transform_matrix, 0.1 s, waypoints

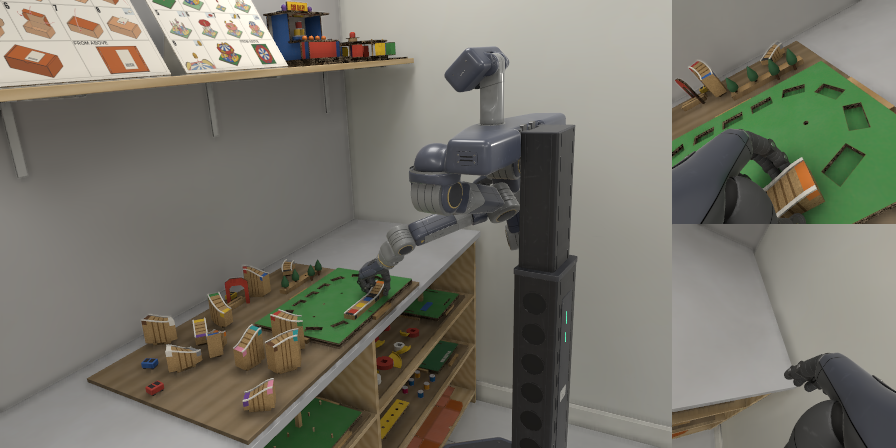R 299 -522 172, 0 0 -100, 83 -56 0, 96, tips 15 -12 123, 21 106 124, 4 106 125, -13 107 122, -28 104 102. L 358 100 47, 5 -22 -97, -99 -13 -2, 39, tips 15 -20 124, 24 -74 126, 6 -74 126, -10 -43 57, -22 -42 52. Base. Camera -551 1346 725, 62 -73 -28, -78 -63 -8
right matrix: 0.564 0.826 -0.004 0.299 0.826 -0.564 -0.003 -0.522 -0.005 -0.001 -1.000 0.172; gripper: 0.096; thumb: 0.015 -0.012 0.123; index: 0.021 0.106 0.124; middle: 0.004 0.106 0.125; ring: -0.013 0.107 0.122; little: -0.028 0.104 0.102
left matrix: 0.126 -0.991 0.051 0.358 -0.967 -0.134 -0.218 0.100 0.223 -0.022 -0.975 0.047; gripper: 0.039; thumb: 0.015 -0.020 0.124; index: 0.024 -0.074 0.126; middle: 0.006 -0.074 0.126; ring: -0.010 -0.043 0.057; little: -0.022 -0.042 0.052
base: 0.000 0.000 0.000

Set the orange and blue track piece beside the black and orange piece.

right matrix: 0.557 0.831 -0.003 0.300 0.831 -0.557 -0.002 -0.522 -0.003 -0.001 -1.000 0.172
left matrix: 0.117 -0.992 0.043 0.358 -0.966 -0.124 -0.229 0.100 0.232 -0.015 -0.973 0.057; gripper: 0.046; thumb: 0.015 -0.016 0.124; index: 0.024 -0.078 0.125; middle: 0.006 -0.078 0.126; ring: -0.010 -0.041 0.063; little: -0.022 -0.041 0.055
